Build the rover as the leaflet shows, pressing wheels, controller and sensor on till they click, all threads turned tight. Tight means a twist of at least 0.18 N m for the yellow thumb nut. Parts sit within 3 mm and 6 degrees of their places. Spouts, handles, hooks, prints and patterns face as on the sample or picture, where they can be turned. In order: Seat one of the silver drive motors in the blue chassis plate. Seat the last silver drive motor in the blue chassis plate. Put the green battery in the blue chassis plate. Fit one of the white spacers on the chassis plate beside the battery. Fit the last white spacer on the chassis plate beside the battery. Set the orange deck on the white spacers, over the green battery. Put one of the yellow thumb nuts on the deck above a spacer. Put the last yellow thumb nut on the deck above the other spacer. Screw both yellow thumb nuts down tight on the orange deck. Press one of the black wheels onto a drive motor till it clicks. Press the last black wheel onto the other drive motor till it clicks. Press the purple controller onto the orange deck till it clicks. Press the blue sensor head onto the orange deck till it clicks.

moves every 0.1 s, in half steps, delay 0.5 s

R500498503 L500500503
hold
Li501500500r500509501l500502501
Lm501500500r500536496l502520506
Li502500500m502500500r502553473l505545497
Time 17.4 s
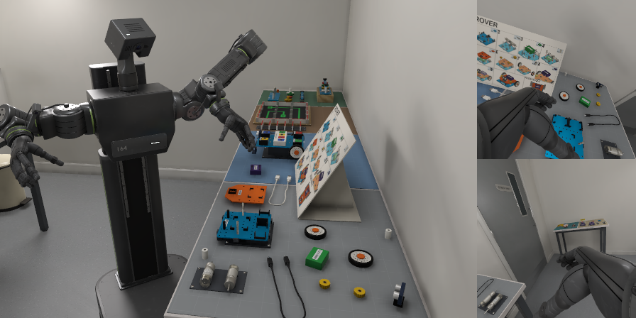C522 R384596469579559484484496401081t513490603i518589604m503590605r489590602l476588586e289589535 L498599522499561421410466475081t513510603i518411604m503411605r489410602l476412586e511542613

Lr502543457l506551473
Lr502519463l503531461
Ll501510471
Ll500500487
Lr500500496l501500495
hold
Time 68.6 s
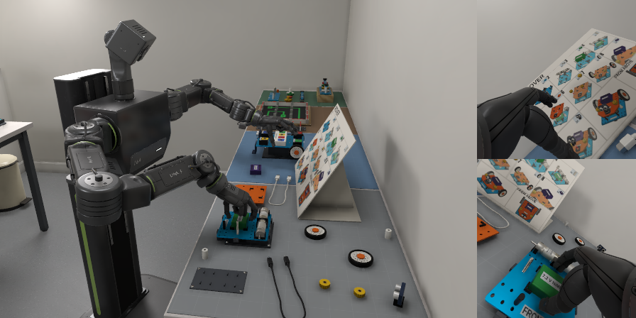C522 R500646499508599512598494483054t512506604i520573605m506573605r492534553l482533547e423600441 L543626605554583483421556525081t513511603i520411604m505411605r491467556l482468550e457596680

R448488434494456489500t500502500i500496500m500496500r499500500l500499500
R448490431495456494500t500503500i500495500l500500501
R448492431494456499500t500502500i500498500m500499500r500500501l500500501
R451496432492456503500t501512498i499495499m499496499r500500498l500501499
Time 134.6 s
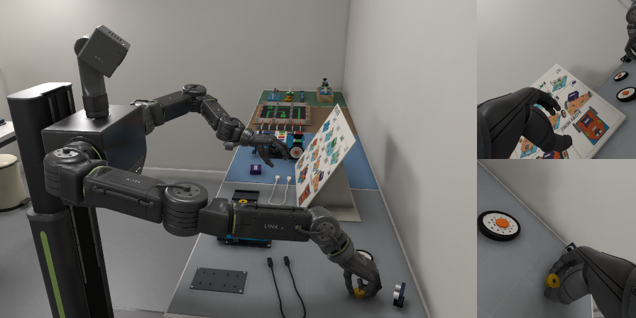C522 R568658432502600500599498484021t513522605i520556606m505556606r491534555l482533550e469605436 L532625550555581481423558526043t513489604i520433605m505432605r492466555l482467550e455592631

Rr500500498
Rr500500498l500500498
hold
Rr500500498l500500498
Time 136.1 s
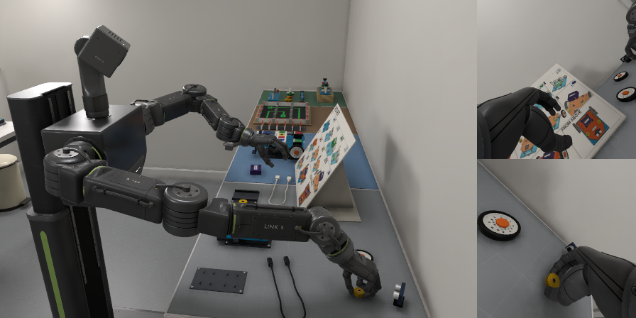C522 R568658432502600500599498484020t513523604i520556605m506554605r492535548l482534543e469605436 L532625550555581481423558526043t513489604i520433605m505432605r492466555l482467550e455592631

R405460564499480458500t500516495i499492498
R397466572500478460500
R392464579502478463500
R390466580503476470500
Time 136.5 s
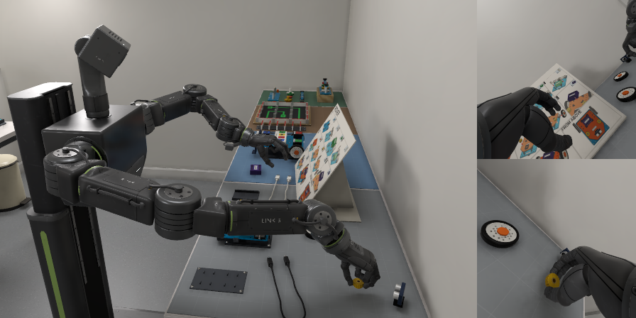C522 R567652433506600499599494485020t513523604i520556605m506554605r492535547l482534543e465600426 L532625550555581481423558526043t513489604i520433605m505432605r492466555l482467550e455592631

R390464580503476478500
R391466582503476490500e461494472
R393464580501478502500
R396464581498478514500
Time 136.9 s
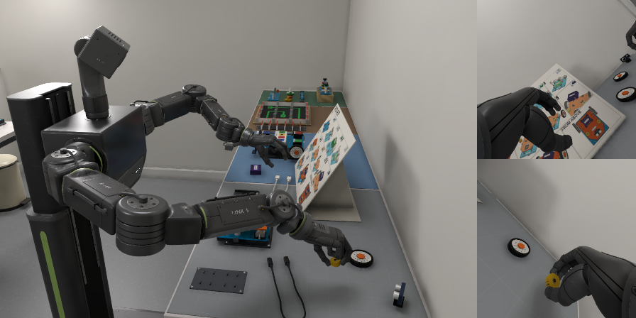C522 R555644442529596497596471495019t513523604i519555605m505554605r492536547l482535543e452598407 L532625550555581481423558526043t513489604i520433605m505432605r492466555l482467550e455592631

R396464581498478524500
R399466578494478532500
R405468576492478539500e524442519
R411470572490478543500
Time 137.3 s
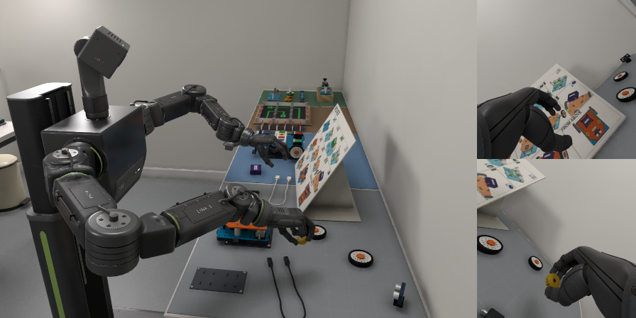C522 R537637455545589503589455507019t513524604i520555605m505554605r492536547l482535543e441600399 L532625550555581481423558526043t513489604i520433605m505432605r492466555l482467550e455592631

R418474567488480544500
R429486558487484540500
R442498546488488534500
R463504530491492522500
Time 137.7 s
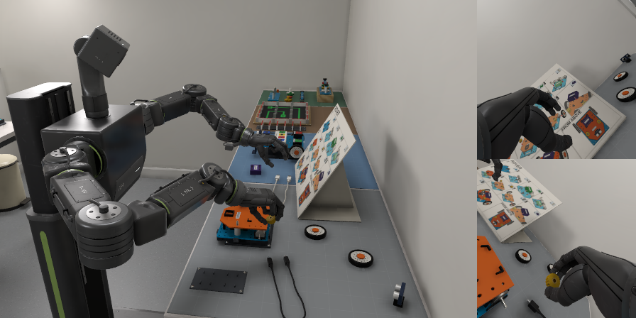C522 R517631471535593508591464520019t513524604i520555605m505554605r492536547l482535543e440594398 L532625550555581481423558526043t513489604i520433605m505432605r492466555l482467550e456592631

R481502514
hold
hold
hold
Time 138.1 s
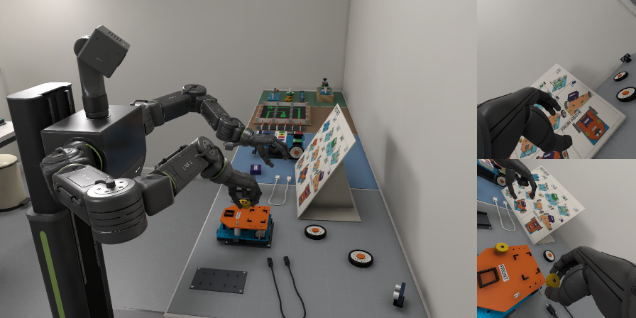C522 R502627483511599504594488532019t513524604i520555605m505554605r492536547l482535543e446585403 L532625550555581481423558526043t513489604i520433605m505432605r492466555l482467550e456592631

hold
hold
R500500500
hold
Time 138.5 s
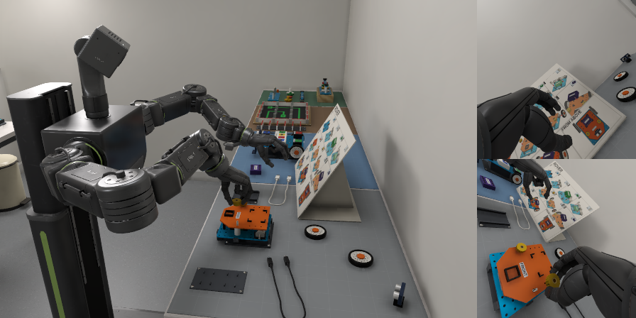C522 R497627486502600500594498535019t513524604i520555605m505554605r492536547l482535543e449583406 L532625550555581481423558526043t513489604i520433605m505432605r492466555l482467550e456592631

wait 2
R499518498501500502500
R499538498
R500554497
R499554498
R499538498502500499500
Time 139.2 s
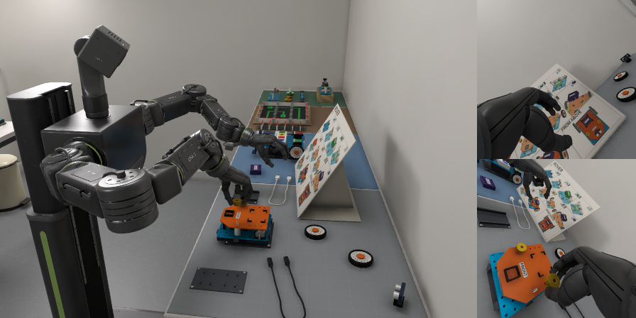C522 R497628486502600500594498535019t513524604i520555605m505554605r492536547l482535543e449583406 L532625550555581481423558526043t513489604i520433605m505432605r492466555l482467550e456592631

hold
hold
R497500500
hold
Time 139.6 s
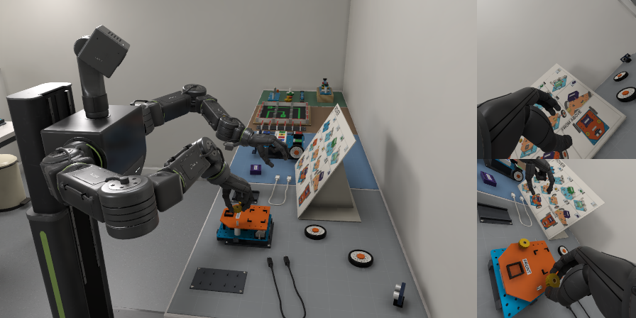C522 R498634486501600501594499535019t513524604i520555605m505554605r492536547l482535543e449586406 L532625550555581481423558526043t513489604i520433605m505432605r492466555l482467550e456592631

hold
R497506500
R496512501
R496514501
R497514500
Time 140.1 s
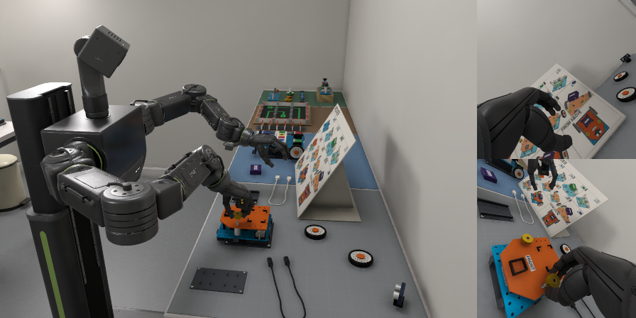C522 R498638486501600501594499535019t513524604i520555605m505554605r492536547l482535543e450589406 L532625550555581481423558526043t513489604i520433605m505432605r492466555l482467550e455592631

R497512500
R497512500
R497512500e502500503
R499512498
R499508498
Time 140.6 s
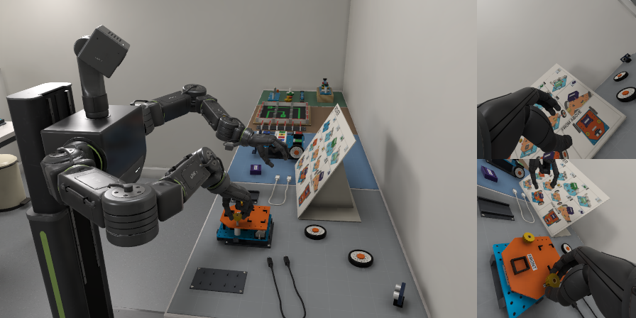C522 R497639486501600501594499535019t513524604i520555605m505554605r492536547l482535543e450590406 L532625550555581481423558526043t513489604i520433605m505432605r492466555l482467550e456592631

hold
hold
Rt500512497i499494498m500494498
Rt500504499i500498499m500498499
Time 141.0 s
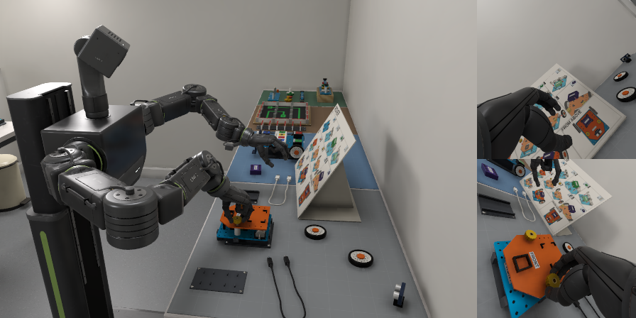C522 R497641486501600501594499535019t513524604i520555605m505554605r492536547l482535543e450591406 L532625550555581481423558526043t513489604i520433605m505432605r492466555l482467550e456592631

Rt500499500i500501500m500501500
Rt500499500i500501500m500501500
Rt500498500i500502500m500502500
Rt500498500i500502500m500502500
Rt500495500i500505500m500506500r500499501l500499501
Rt500496500r500498503l500500502
Rr500499505l501498504
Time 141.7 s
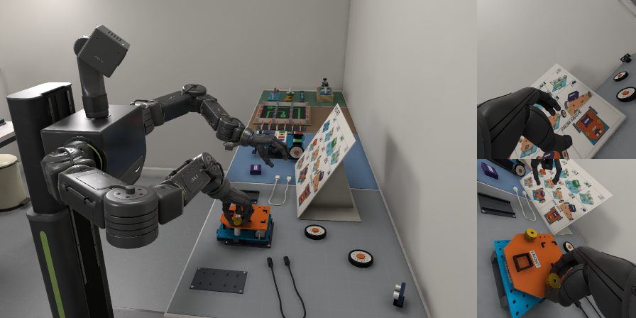C522 R498643486501600501594498535021t513522604i520556605m504555605r492536547l482535543e450591406 L532625550555581481423558526043t513489604i520433605m505432605r492466555l482467550e456592631

Rm501501500r500499503l500499502
R497498500499496498500t500499500r500500502l501498503 L496500495501498502500t500496500i500503500m500503500
R497498500499484498500r500500502 L482504476502488509500t500495500i500505500m500505500
R497498500500468500500l501499502 L465508454505478516500
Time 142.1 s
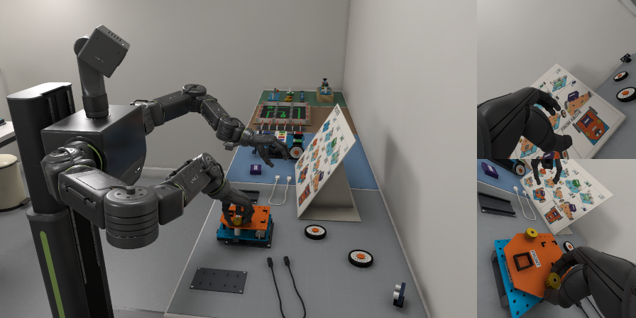C522 R497643486501600501594499535029t512519604i520560605m505560605r492535547l481535543e450591406 L532625550555581481423558526043t513489604i520433605m505432605r492466555l482467550e456592631

R499498498500458500500r500500502 L451514434505468524500t500488498i500505499m500505499r500500499l500500499
R500498497500454500500r500500502l500500501 L445518426506464528500t500499500i500501500m500501500r500501500l500500501e597464410
R499498498500454500500 L442518419506466531500t500491498i500505499m500505499r500500499l500500499e598402377
R499498498500454500500r500500502l500500501 L442516423504464532500t500505501i500499501m500499501r500500501l500500501e579340346
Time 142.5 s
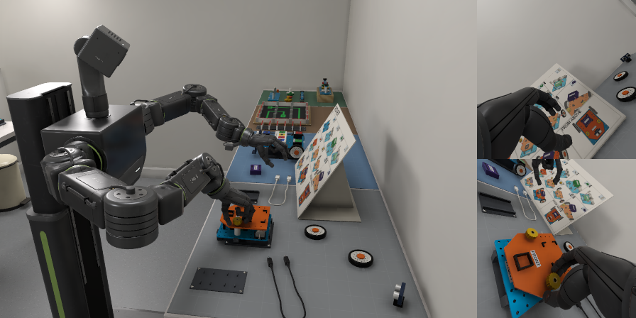C522 R497643486501600501593498537033t512517604i520562605m505562605r492534552l482533547e450591406 L531626550554582482422558525040t513487604i520434605m505434605r492466555l482467550e456592631

R499498498500454500500 L446514431504462529500e553322328
R497498500500452500500l500501501 L447514440503460530500e527352330
R497498500500452500500 L449516438501460532500i500499500e514396345
R498498501500452500500 L449518436497462532500e504430362
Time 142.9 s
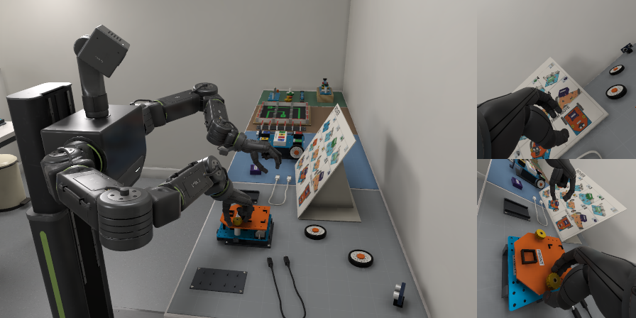C522 R498643486501600501582499558033t512517604i520562605m506562605r492534554l482532549e448591404 L523629539545589492412545512029t513480604i520439605m505438605r492467555l482467550e468589622

R500498503500454500500 L449522436495464534500e498450374
R498498501500454500500 L452528439494466532500e493464388
R498498501500452500500 L459538448492468529500e498482407
R498498501500452500500 L468546461491472524500e507506432
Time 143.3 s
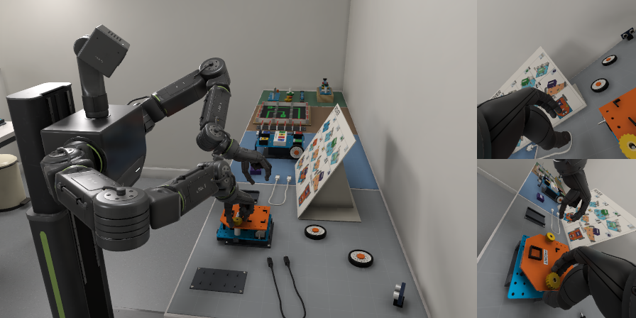C522 R498643486501600500565499576033t512517604i520562605m506562605r492534556l482532550e447590403 L515632528531595500405531495032t513483604i520438606m505438605r492466556l482467550e479563595

R498500501500452500500 L482536479
R500498503500452500500 L491520492497492510500
R500498503499452498500
R497498502499454498500
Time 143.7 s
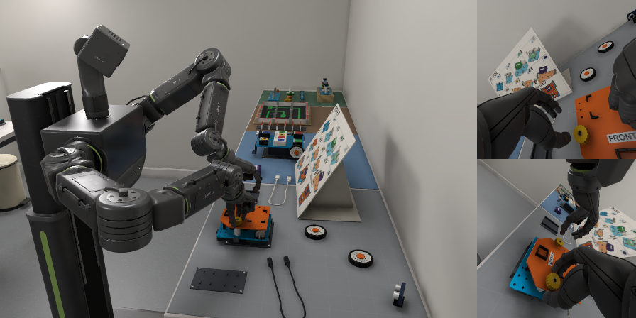C522 R498643486500600500539500592033t512517604i520562605m506562605r492534556l482533550e447591404 L505637516509600503405510471033t513484605i520438605m505438605r492466556l482467551e479552572

R497498502499454498500
R498498501500456500500
R498498501500468500500
hold
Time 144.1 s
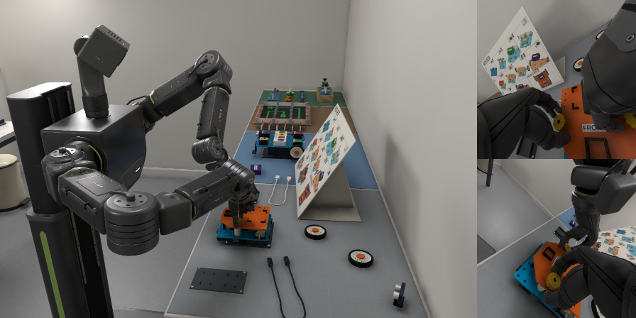C522 R498642486500600500511500599033t512517604i520562605m506562605r492534556l482533550e450594406 L502642512500600500408500461033t513484605i520438605m505438605r492466556l482467551e480553563

hold
hold
hold
hold
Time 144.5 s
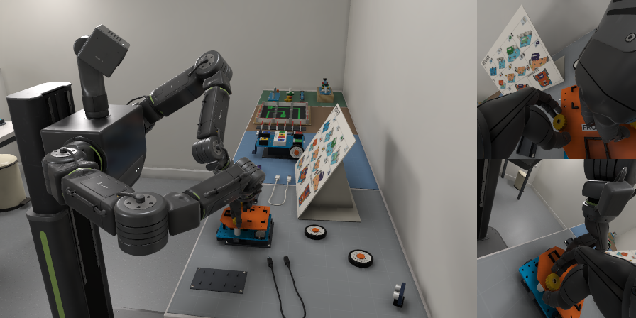C522 R498642486500600500484500599033t512517604i520562605m506562605r492534556l482533550e453596409 L502642512500600500408500461033t513484605i520438605m505438605r492466556l482467551e480553564

hold
L500498503
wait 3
R500500503t500502500i500498500m500497500 L498500501499502498500t500497500i500503500m500503500
R501500502498510501500t500504500i500496500m500495500 L498500501499510498500t500494500i500505500m500505500
R501500502498548501500t500504500i500496500m500495500e483482480 L498500501499548498500i500505500m500505500
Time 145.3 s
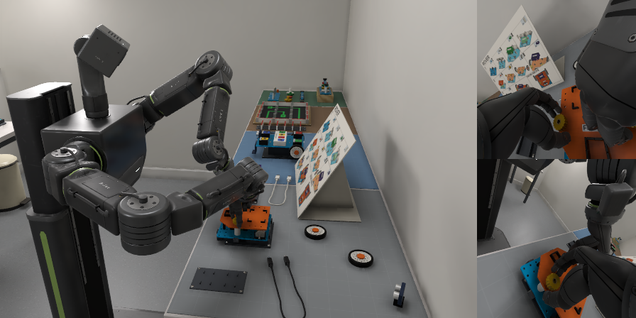C522 R497642486500600500479500598033t512517604i520562605m506562605r492534556l482533550e454597410 L502642512500600500408500461033t513484605i520438605m505438605r492466556l482467551e480553564

R498498501497592500500t500504500i500496500m500496500 L498500501500590500500t500498500i500502500m500502500
R497498502499620498500t500504500i500497500 L497500502500620500500t500496499i500503499m500503499r500500499l500500499e502524619
R495496504502630499500t500502500i500499500m500498499r500500499 L495500504500630500500t500491498i499504499m500504498r500500497l501500498e506556645
R497498502502632499500t501505499i499497499m500496498r500500498l500500498 L496500505498634501500t500488497i499505499m500505498e500574650
R498498504502632499500t501509498i499496499m499494498r500500497 L499500506497634500500t500491498r500500497l501500498e490568630
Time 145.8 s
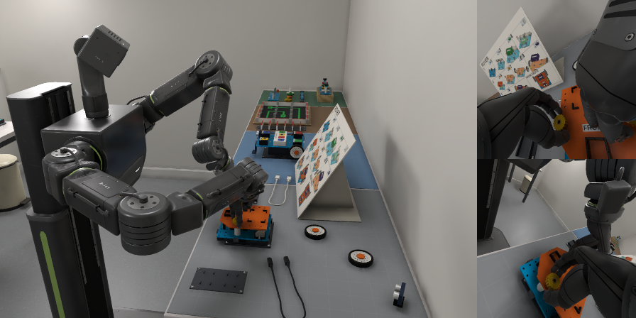C522 R498643486500600500483500599027t512519604i520559605m505558605r492534556l482533550e454597410 L502642512500600500406500465026t513480605i520441605m505441606r492466556l482467551e480553564

R500496503503624498500l501500498 L500500503497624500500t500491498i500506499m500506499l501500498e484542589
R500496503502612496500t501509498i500494499m500493498r500500498l501500498 L500498503497610500500r500500498
R498496501502602496500t502510497r500500498e542496543 L501498502497600500500t499492498i499507498m500506498r500500498l500500498e496522531
R500496503500598497500t502511497r500500498l500500498e550466560 L502498499496596498500r500500498l500500498e511570534
